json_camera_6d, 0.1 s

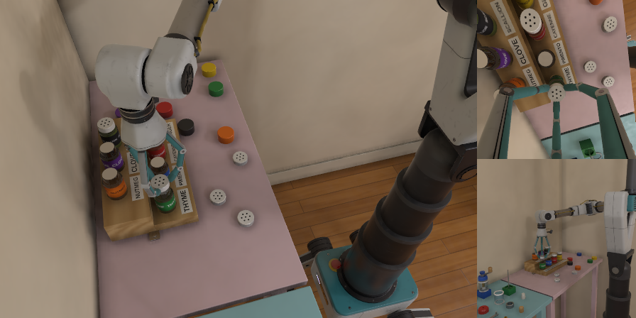R -169 48 820, 2 63 77, 82 43 -37, 32, tips 0 -22 198, 20 12 199, -20 12 199. Base. Camera 796, 0 -62 -79
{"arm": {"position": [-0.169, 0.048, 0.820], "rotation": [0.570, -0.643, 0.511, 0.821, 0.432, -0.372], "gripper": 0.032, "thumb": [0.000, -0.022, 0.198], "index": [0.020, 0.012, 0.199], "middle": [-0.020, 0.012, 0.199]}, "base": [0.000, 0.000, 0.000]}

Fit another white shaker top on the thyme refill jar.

{"arm": {"position": [-0.167, 0.056, 0.829], "rotation": [0.570, -0.643, 0.511, 0.822, 0.432, -0.372], "gripper": 0.017, "thumb": [0.000, -0.001, 0.192], "index": [-0.012, -0.005, 0.186], "middle": [0.011, -0.006, 0.186]}, "base": [0.000, 0.000, 0.000]}
